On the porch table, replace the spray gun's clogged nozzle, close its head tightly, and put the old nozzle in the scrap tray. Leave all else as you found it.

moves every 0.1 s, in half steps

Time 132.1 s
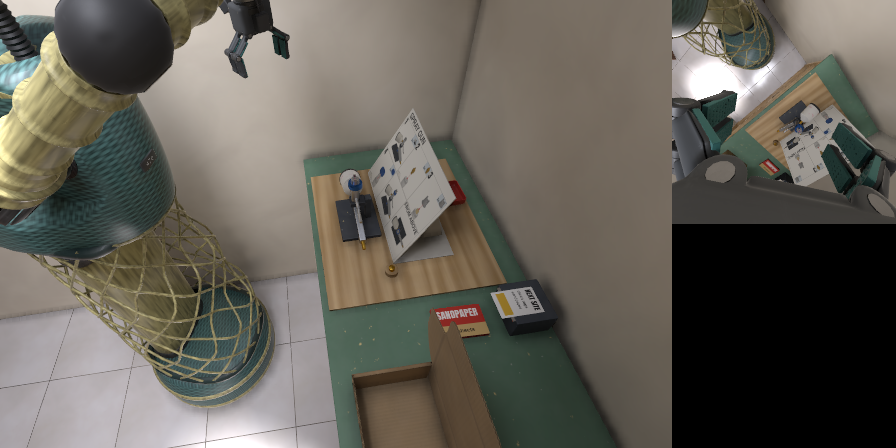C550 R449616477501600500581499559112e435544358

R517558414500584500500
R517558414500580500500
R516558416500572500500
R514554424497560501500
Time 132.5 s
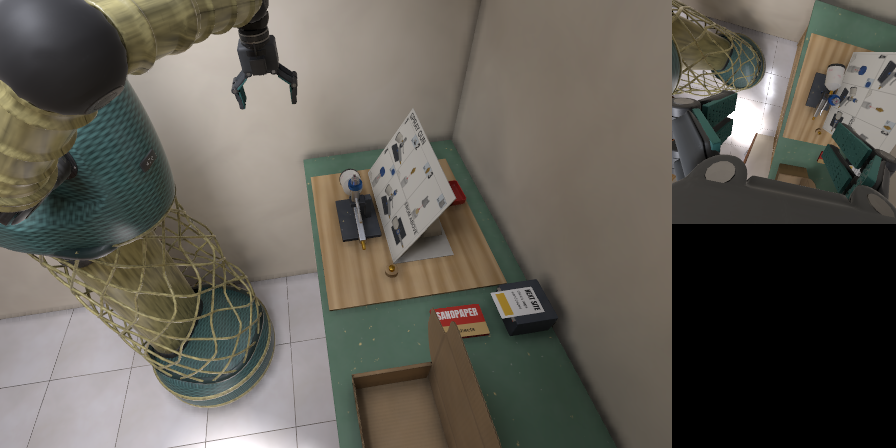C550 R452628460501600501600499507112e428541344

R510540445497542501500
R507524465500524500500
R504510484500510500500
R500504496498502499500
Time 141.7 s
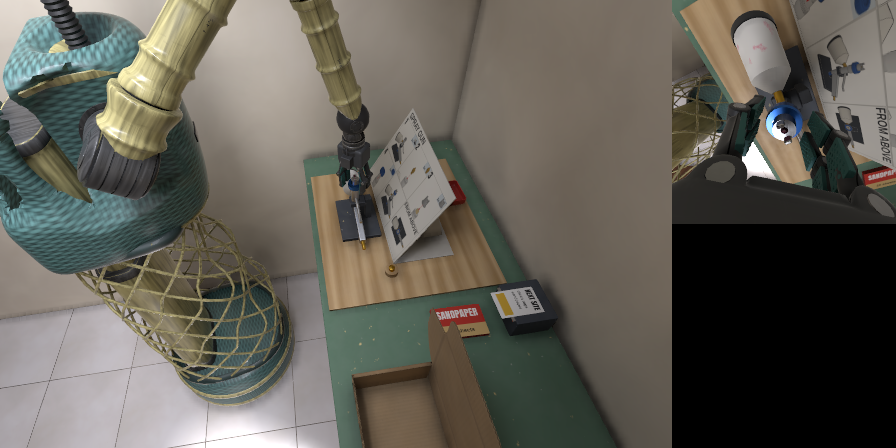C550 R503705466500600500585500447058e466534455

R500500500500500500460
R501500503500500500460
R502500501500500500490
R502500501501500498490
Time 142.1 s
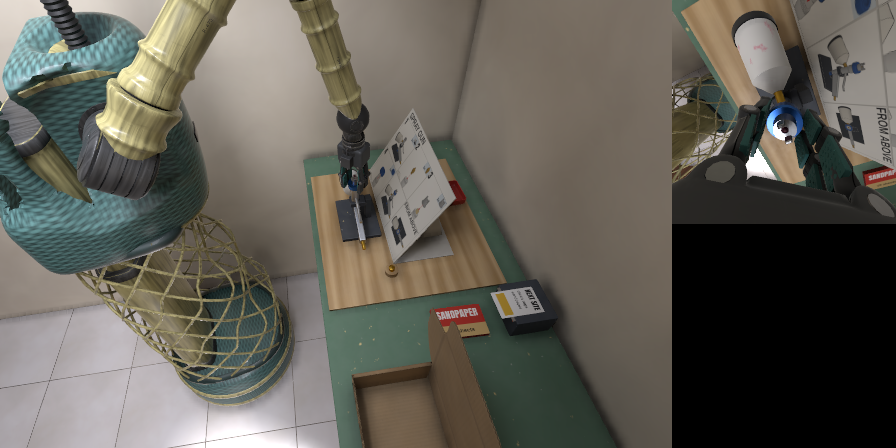C550 R503705466500600500585500447043e466534455

R502500501501500498490
hold
hold
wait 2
R502500501500478500500
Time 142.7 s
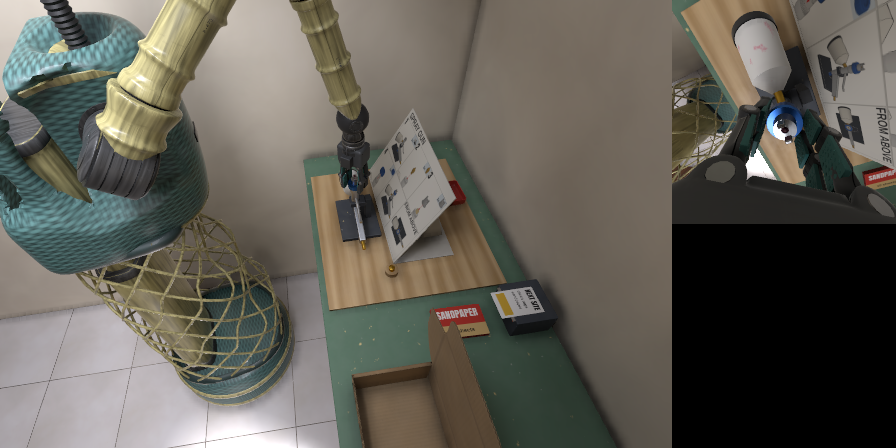C550 R503705466500600501585500447043e466534454

R502500501500452500500
R500500500500424500500e518498469
R500500500500404500500
R499500502500396500500
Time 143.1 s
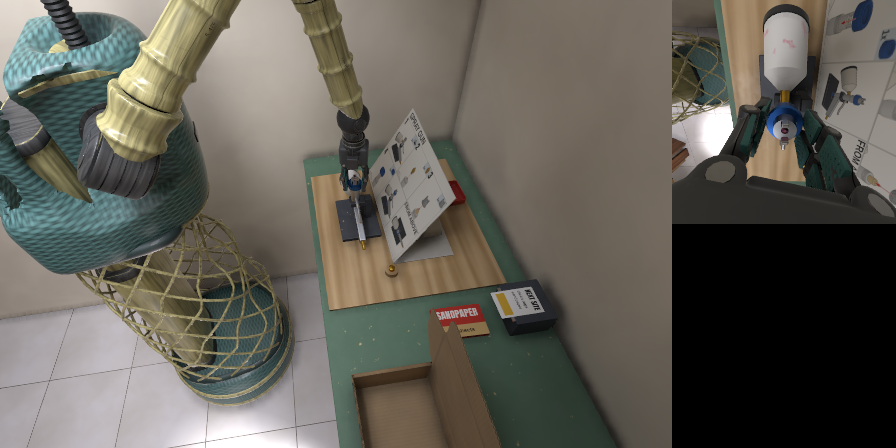C550 R503705466500600500600500496043e469533449

R497500501500396500500e525500455
R497500501500396500500
R496500500499398502500
R496500500499398502500
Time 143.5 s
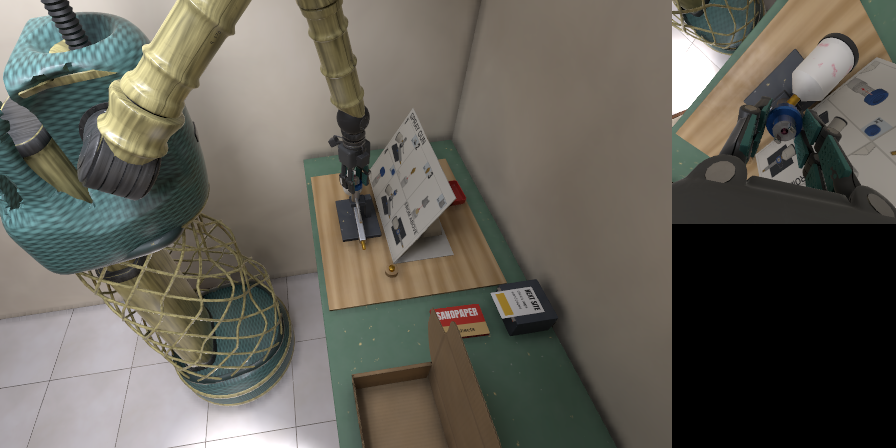C550 R504705467501600500573499569042e474534440

R496500500499396502500
R495500497499396502500e533510440
R495500497501396503500
R495500497501398503500
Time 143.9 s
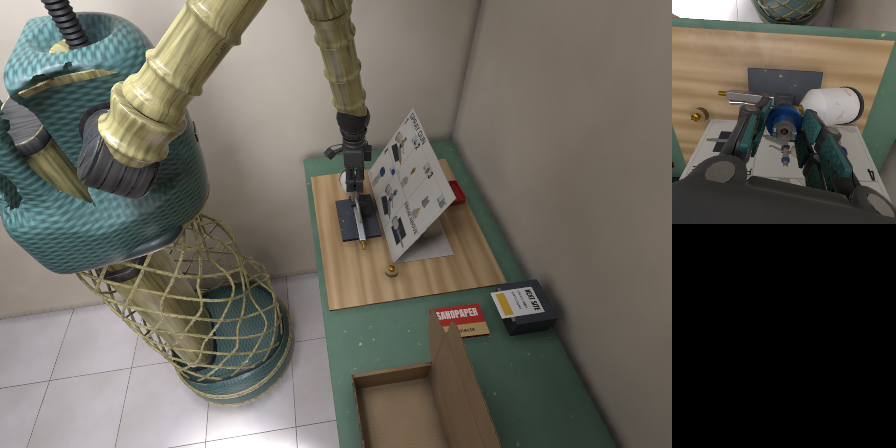C550 R504705467500600500501500600042e480536428

R495500497499398502500
R495500497499398502500
R495500497499398502500e537528423
R495500497499396502500
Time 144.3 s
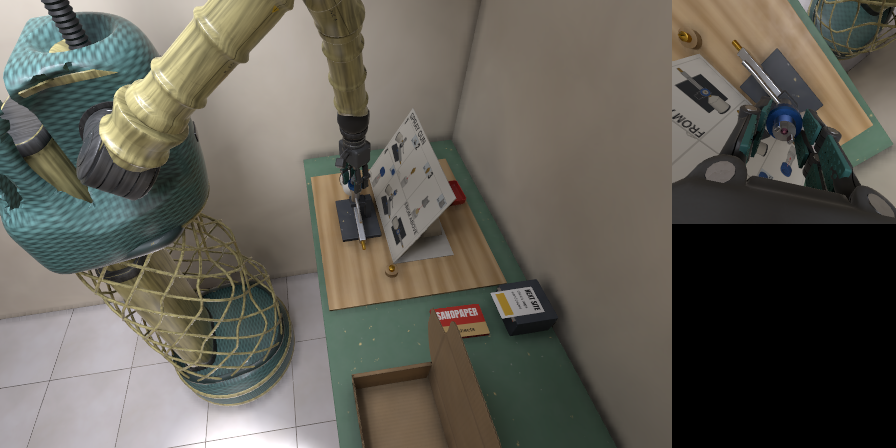C550 R504705467500600500430500572042e487540415

R496500495499396502500
R496500495499398502500e532538429
R496500495499398502500
R496500495499398502500e527538439
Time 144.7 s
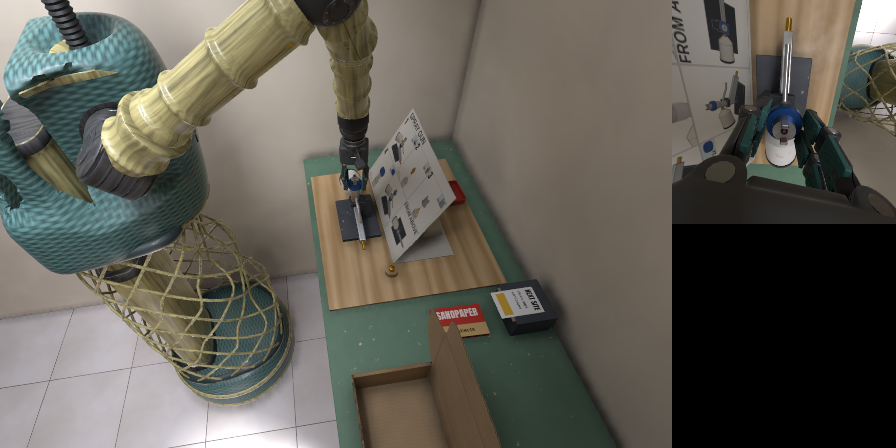C550 R504705467500600500400500500042e494548400

R496500495499396502500
R497500496499398502500e521536450
R497500496499398502500
R497500496499398502500e515532463
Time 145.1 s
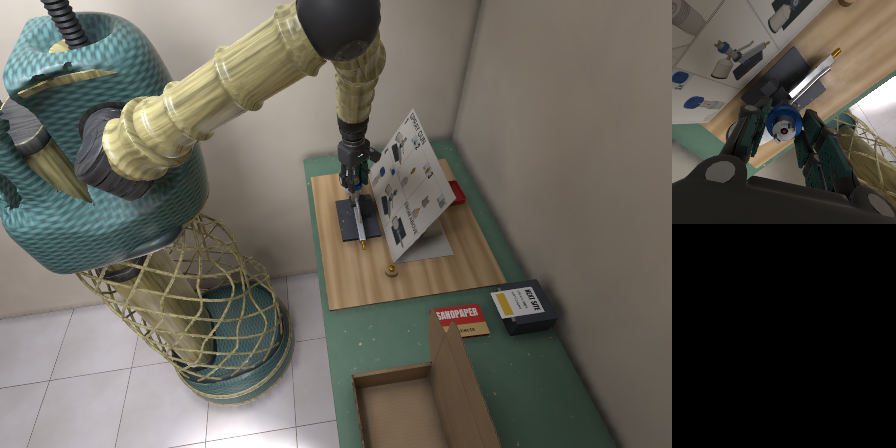C550 R503705467500600500430500429042e498555390

R497500496500396500500
R497500496500396500500e511530465
R497500496499398502500
R499500497499398502500e509526473
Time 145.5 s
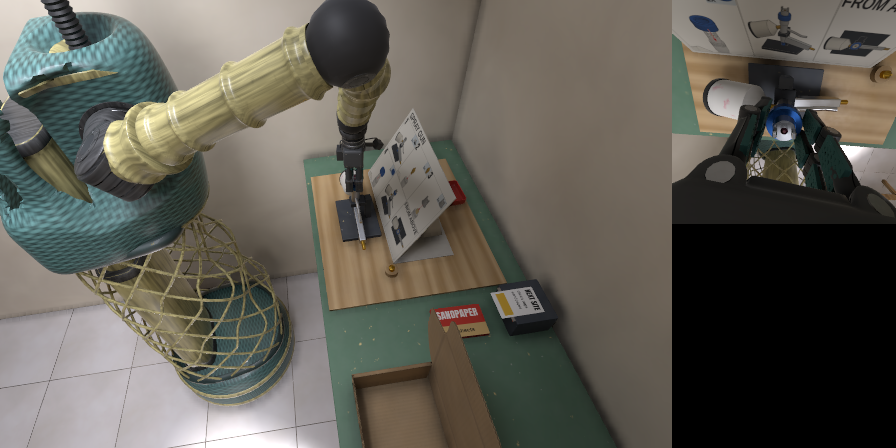C550 R503705467500600500502500400042e501561383

R499500497500396500500
R498500499500396500500e507522477
R498500499500400500500
R498500499500420500500e506516485
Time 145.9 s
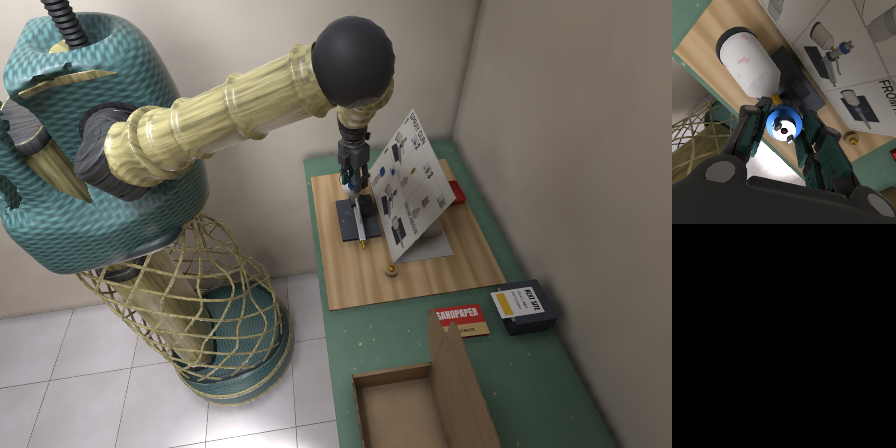C550 R503705466500600501572500431042e502566378

R498500499500444500510
R498500499500470500500
R497500501500490500500
hold
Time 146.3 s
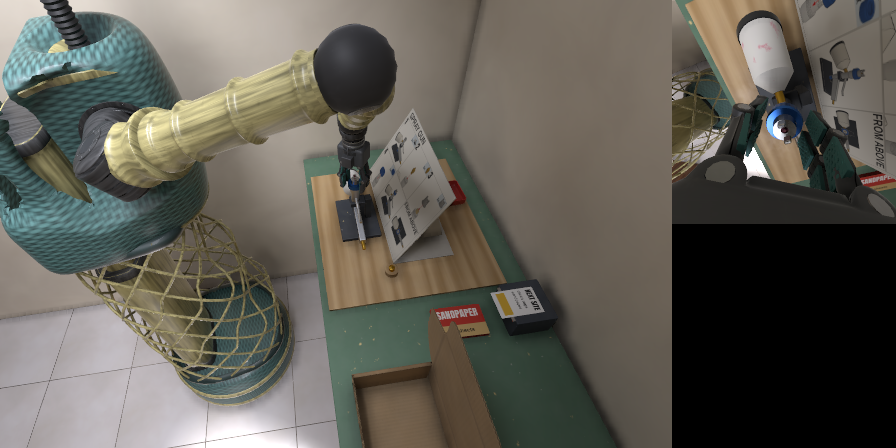C550 R503705466500600501588500452052e503567377

R499498502500504500500
R500498500500522500500
R500500500500546500500e498496508
R499500502498572499500
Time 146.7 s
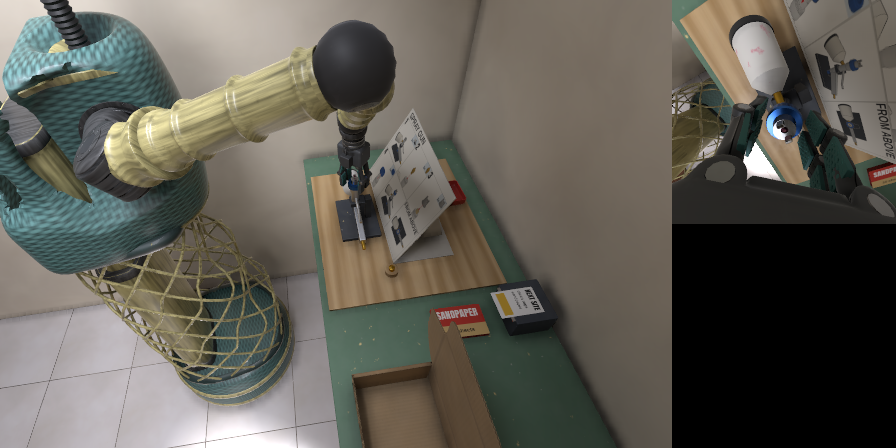C550 R503705466500600501578500438052e502566377

R500500500498592499500e496484516
R500500500500600500500
R498500499500600500500e493480519
R497498501500600500500
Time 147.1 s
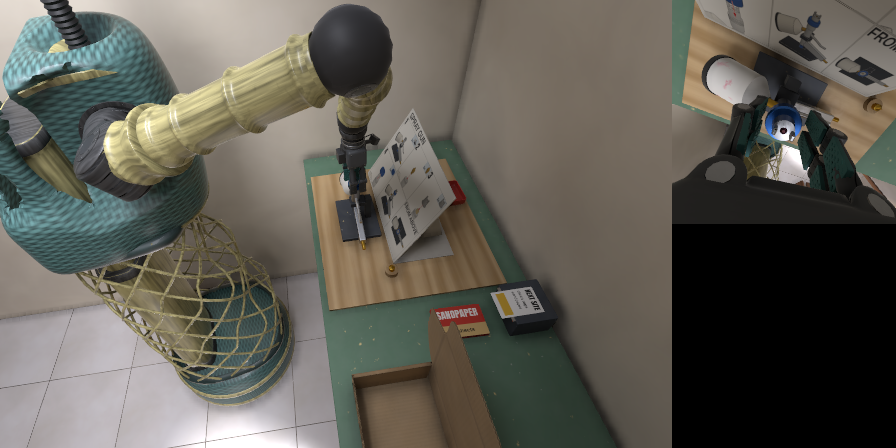C550 R503705466500600500516500401052e501562382

R500498500500602500500e491478522
R499498502500602500500
R500500500500604500500e489474530
R500500500500606500500
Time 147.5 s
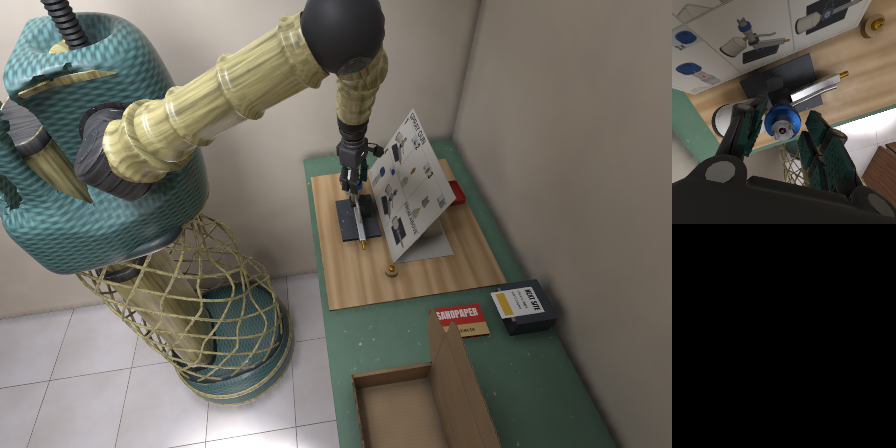C550 R503705466500600500441500419052e499557388

R500500500500608500500e487472534
R499498502498604499500
R498500499497606501500e483468547
R499498502500606500500
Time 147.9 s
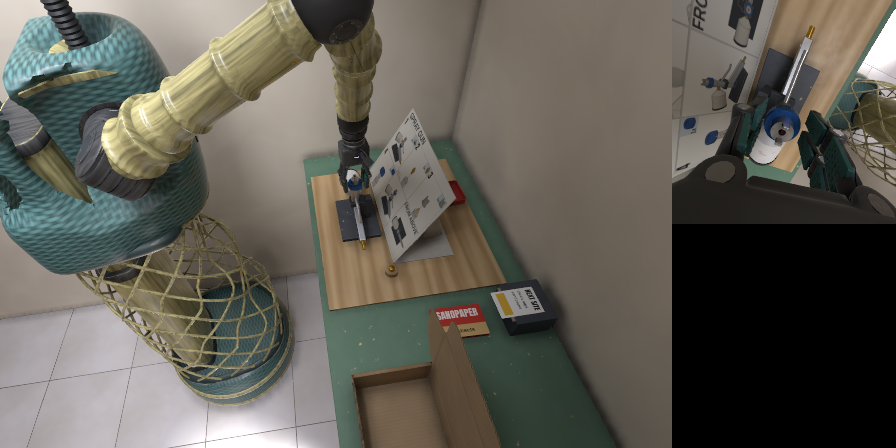C550 R503705466500600499401500487052e495550397

R499498502500606500500e475466553
R498500499500606500500
R500500500500606500500e472466564
R499500502500606500500e471470566
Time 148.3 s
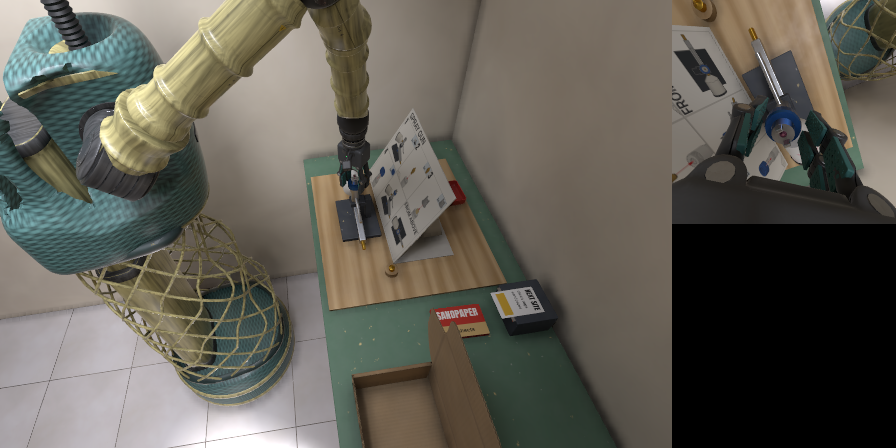C550 R503705466500600500423499564052e489542410

R500498500498606499500
R500500500498606499500
R499498502500606500500e469480561
R500498500500606500500
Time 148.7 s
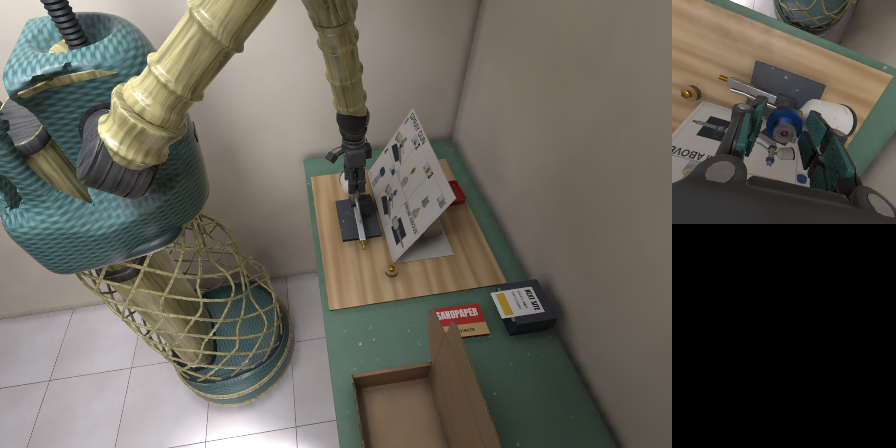C550 R503705467500600500494500600052e482536425

R501500498500606500500
R500500500500604500500
R499500502500604500500e475492545
R499500502500604500500
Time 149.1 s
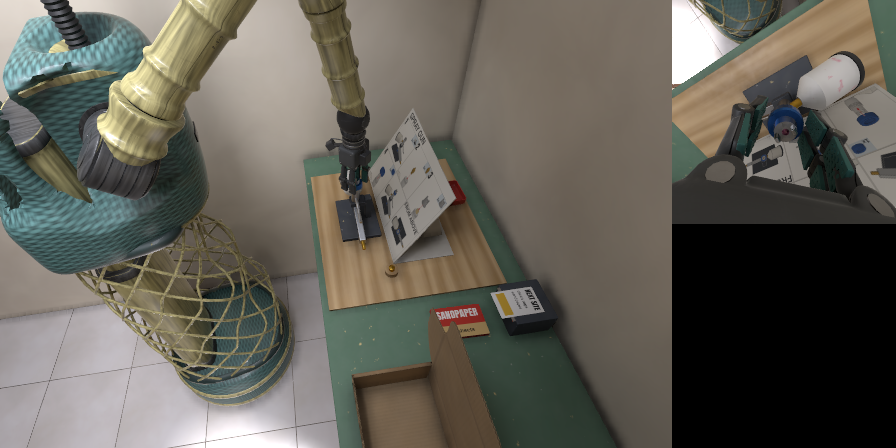C550 R503705467500600501569500573052e475534437

R499500497500606500500
R500500500500604500500
R500500500498606499500e477498540
R499498502498604499500
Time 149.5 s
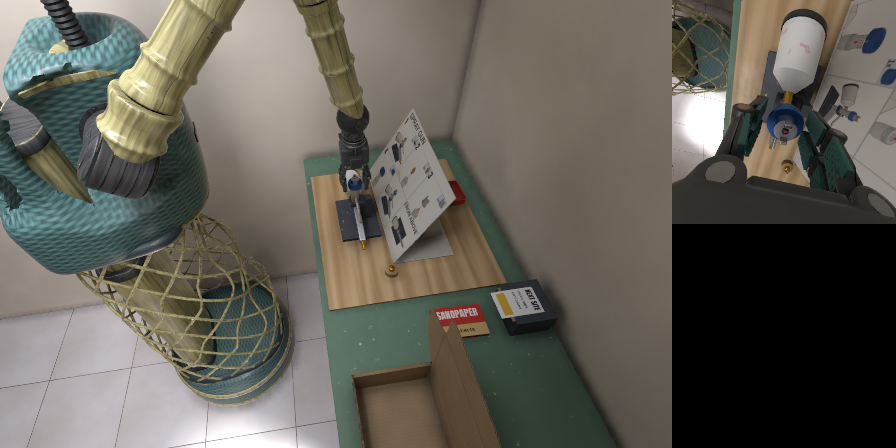C550 R503705466500600500600500499052e470533447

R500498500500604500500
R500500500500588500500
R500500500500566500500
R500500500500538500500
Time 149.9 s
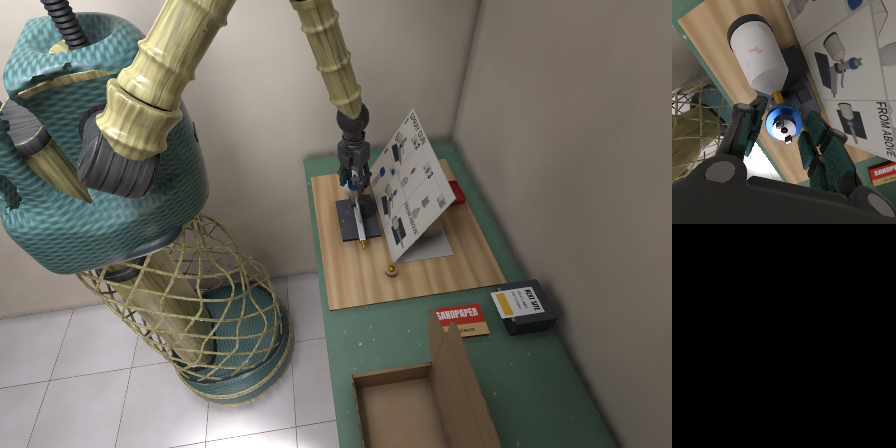C550 R503705466500600500578500437052e465534455

R498500499500514500500
R498500499
R500500500500500500460
R499500502500500500460
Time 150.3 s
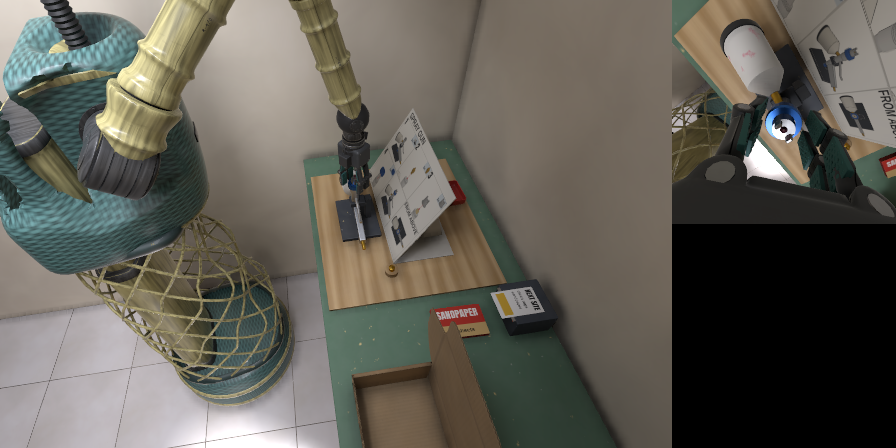C550 R503705466500600500573500432050e465534455

R499500502500498500460
R500500500500498500490
R500500500500500500490
R500500500500500500490
hold
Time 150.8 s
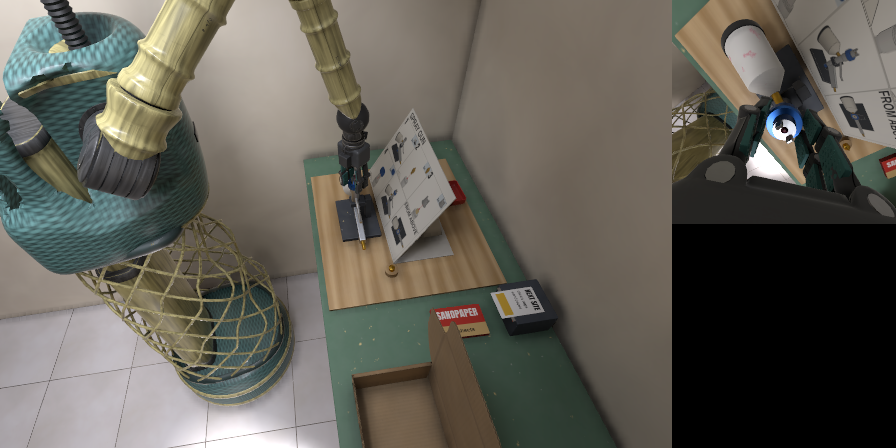C550 R503705466500600500574500432043e465534455

hold
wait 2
R500500500500478500500
R500500500500450500500
R500500500500424500500
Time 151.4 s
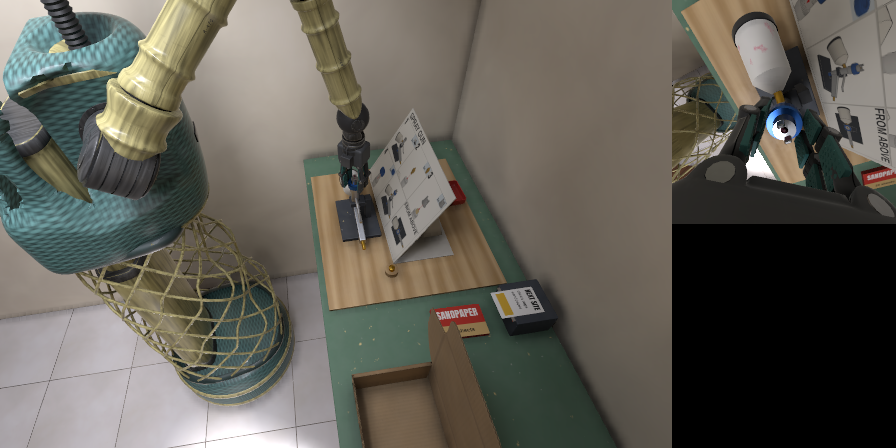C550 R503705466500600500589500454043e466533453

R500500500500404500500
R498500499500396500500e526498453
R497500501500396500500
R497500501502394501500
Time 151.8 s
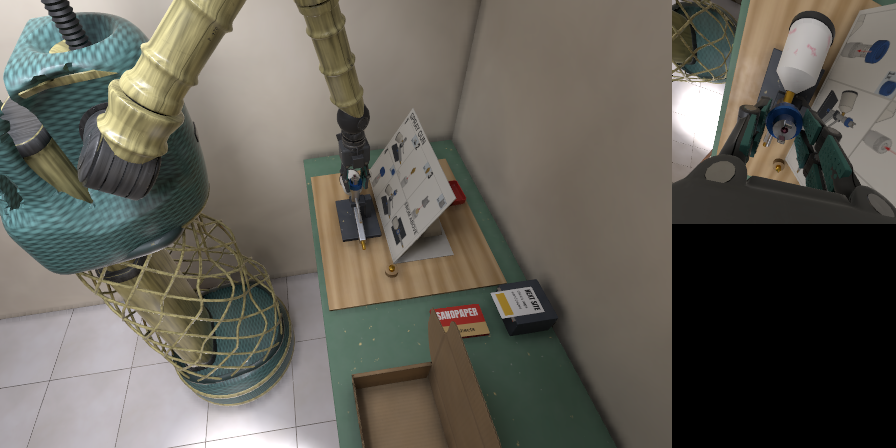C550 R504705466500600500595500530043e471533445

R496500500502394501500
R496500500500392500500
R496500500499394502500e529506448
R494500499499394502500
